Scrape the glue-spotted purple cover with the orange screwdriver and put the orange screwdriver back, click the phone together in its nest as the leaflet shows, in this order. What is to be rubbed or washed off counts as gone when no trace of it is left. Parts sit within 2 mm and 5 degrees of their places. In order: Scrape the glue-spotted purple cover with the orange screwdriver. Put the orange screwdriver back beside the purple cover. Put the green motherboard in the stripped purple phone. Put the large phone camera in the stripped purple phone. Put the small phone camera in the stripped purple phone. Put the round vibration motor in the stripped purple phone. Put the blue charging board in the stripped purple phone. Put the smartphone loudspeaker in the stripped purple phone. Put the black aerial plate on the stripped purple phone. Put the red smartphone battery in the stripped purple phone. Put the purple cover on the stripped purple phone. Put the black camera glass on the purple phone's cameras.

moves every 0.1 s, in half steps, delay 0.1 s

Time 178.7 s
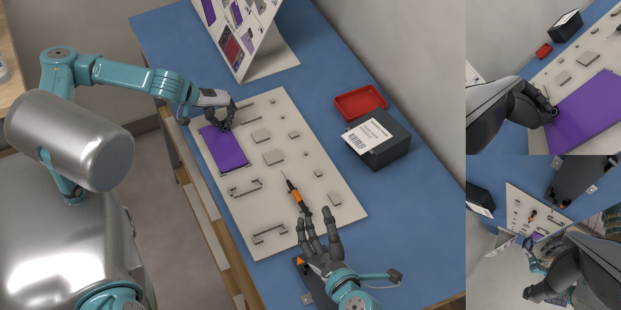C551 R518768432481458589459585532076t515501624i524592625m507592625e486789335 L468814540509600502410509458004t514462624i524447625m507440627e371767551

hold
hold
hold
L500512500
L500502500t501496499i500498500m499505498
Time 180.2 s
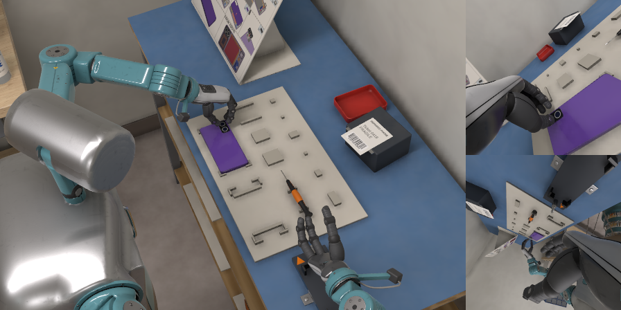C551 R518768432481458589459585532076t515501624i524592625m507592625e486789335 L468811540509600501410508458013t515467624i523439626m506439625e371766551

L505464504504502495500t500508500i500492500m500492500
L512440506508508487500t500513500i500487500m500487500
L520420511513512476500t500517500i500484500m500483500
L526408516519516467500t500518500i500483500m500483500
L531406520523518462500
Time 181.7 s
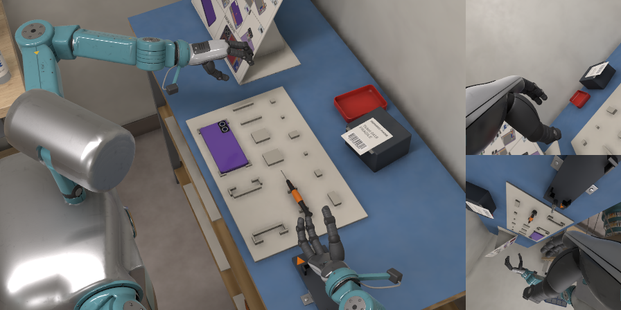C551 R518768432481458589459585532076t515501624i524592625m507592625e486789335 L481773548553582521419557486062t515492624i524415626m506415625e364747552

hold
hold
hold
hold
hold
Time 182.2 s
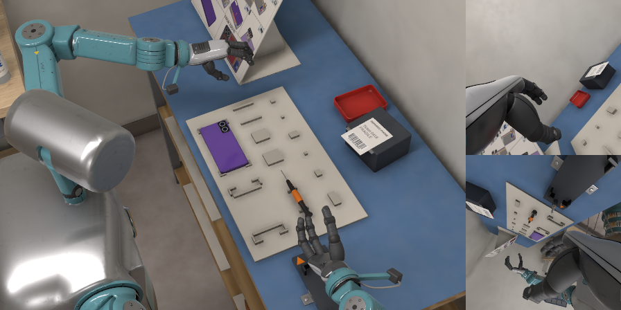C551 R518768432481458589459585532076t515501624i524592625m507592625e486789335 L481774548553582521419556486062t515492624i524415626m506415625e364747552

done
